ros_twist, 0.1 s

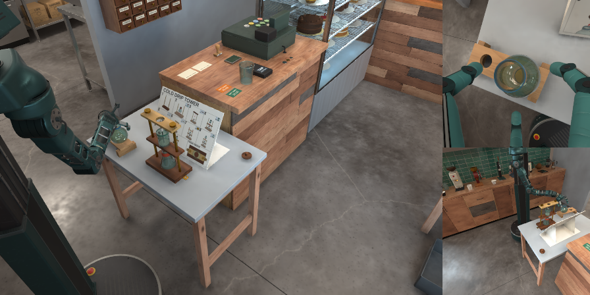R 222 562 146, 13 50 -86, 30 -84 -44, 113, tips 0 -65 153, 56 33 153, -56 32 153. Base. Camera 356 -882 1181, 21 72 -66, 95 -31 -3

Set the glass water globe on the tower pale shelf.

twist: {linear: {x: 0.005, y: 0.016, z: -0.047}, angular: {x: 0.00, y: 0.00, z: 0.00}}
gripper: {position: 0.114}
thumb: {thumb_x: 0.000, thumb_y: 0.000, thumb_z: 0.000}
index: {index_x: 0.000, index_y: 0.000, index_z: 0.000}
middle: {middle_x: 0.000, middle_y: 0.000, middle_z: 0.000}
cmd_vel: {linear: {x: 0.000, y: 0.000}, angular: {z: 0.00}}
